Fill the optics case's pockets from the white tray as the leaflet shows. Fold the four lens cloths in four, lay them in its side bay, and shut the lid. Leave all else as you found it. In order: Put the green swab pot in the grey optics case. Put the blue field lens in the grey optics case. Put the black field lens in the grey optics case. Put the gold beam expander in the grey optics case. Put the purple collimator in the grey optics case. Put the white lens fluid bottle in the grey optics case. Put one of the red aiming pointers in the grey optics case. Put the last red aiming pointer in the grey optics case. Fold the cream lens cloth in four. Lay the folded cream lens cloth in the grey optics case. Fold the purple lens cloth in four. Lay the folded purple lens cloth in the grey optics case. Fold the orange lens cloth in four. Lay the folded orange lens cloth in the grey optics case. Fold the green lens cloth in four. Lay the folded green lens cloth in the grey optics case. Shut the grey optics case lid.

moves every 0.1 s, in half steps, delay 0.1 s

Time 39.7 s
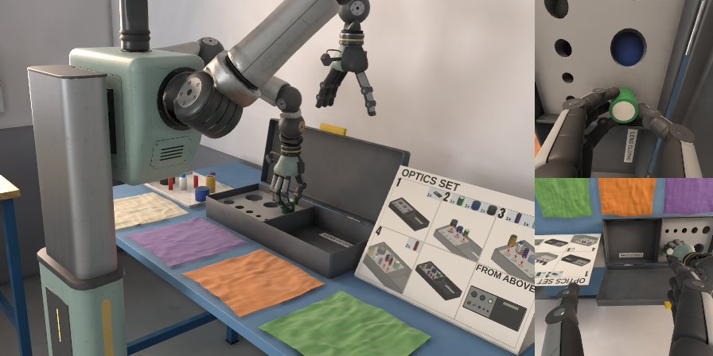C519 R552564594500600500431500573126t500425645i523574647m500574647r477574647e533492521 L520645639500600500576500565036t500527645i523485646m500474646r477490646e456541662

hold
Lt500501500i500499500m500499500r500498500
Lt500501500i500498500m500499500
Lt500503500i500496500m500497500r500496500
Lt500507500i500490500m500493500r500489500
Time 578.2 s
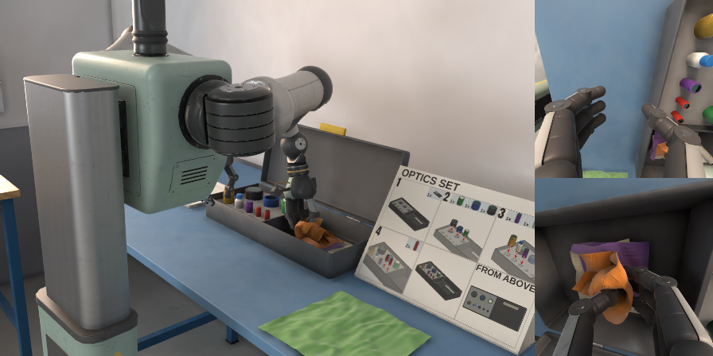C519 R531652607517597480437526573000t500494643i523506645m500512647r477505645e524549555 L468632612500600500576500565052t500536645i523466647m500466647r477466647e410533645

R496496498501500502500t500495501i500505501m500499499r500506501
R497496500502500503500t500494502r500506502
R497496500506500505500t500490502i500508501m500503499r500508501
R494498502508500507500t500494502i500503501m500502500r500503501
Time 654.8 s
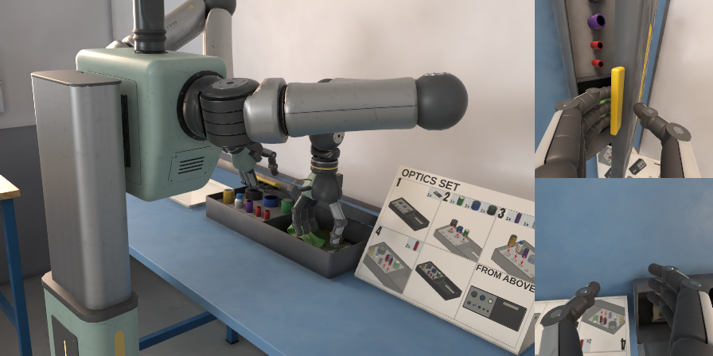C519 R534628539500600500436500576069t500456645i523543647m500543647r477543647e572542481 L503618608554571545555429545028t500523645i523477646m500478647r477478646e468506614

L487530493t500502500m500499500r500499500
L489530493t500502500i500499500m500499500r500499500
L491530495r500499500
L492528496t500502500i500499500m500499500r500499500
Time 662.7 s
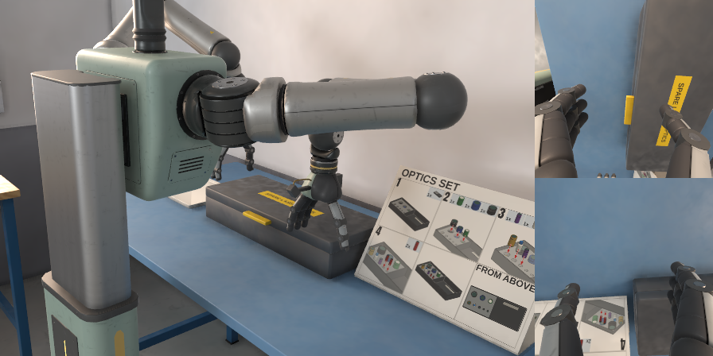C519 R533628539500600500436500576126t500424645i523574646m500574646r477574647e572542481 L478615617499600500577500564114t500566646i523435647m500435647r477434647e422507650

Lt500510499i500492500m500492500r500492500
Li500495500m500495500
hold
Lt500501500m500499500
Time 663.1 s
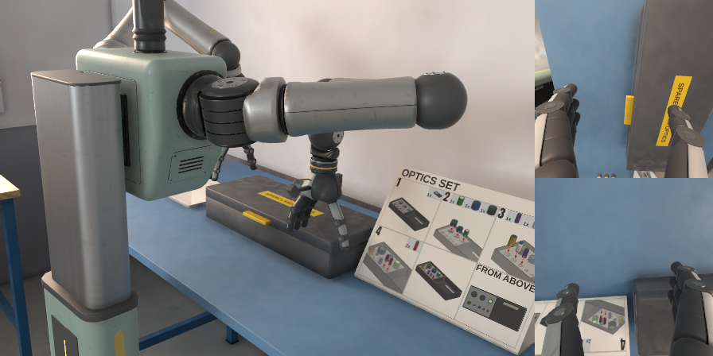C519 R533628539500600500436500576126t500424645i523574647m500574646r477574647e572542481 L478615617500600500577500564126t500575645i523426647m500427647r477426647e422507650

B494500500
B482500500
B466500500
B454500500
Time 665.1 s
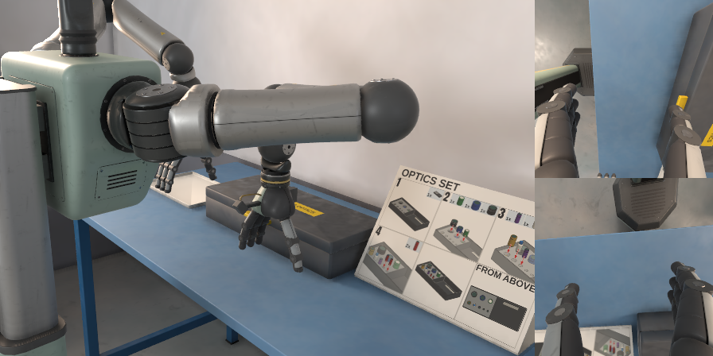C519 R507628513500600500436500576126t500424645i523574647m500574646r477574647e545542454 L452615591499600500577500564126t500576645i523426647m500426647r477426647e395507624

hold
hold
hold
hold
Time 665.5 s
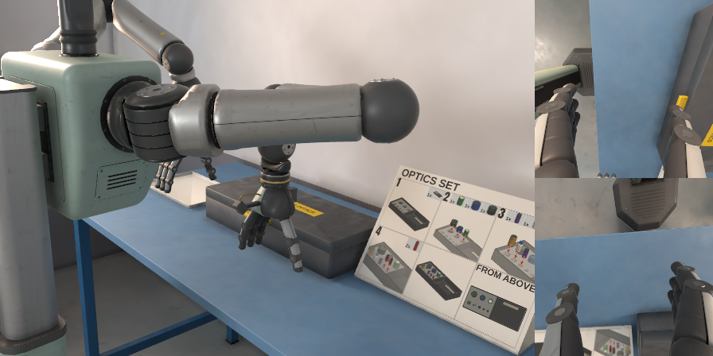C519 R506628513500600500436500576126t500424645i523574647m500574646r477574647e545542454 L451614591500600500577500564126t500576645i523426647m500426647r477426647e395507624

hold
hold
hold
hold
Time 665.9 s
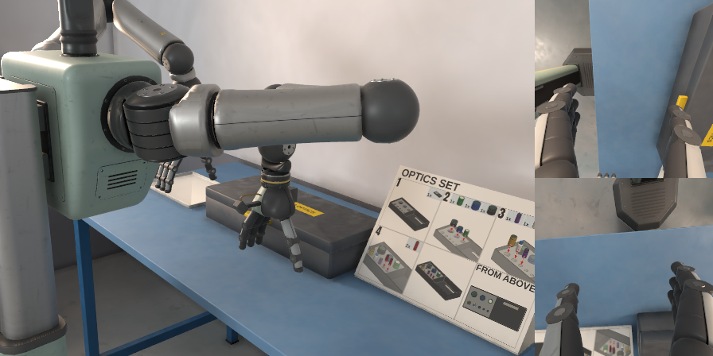C519 R507628513500600500436500576126t500424645i523574647m500574646r477574647e545542454 L452615591499600500577500564126t500576645i523426647m500426647r477426647e395507624

hold
hold
hold
hold
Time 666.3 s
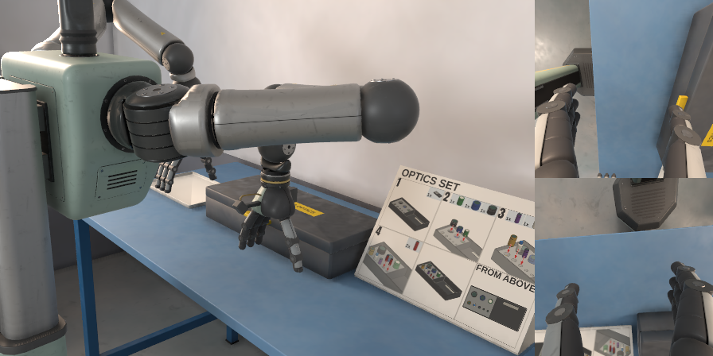C519 R507628513500600500436500576126t500424645i523574647m500574646r477574647e545542454 L451615591500600500577500564126t500576645i523426647m500426647r477426647e395507624

done
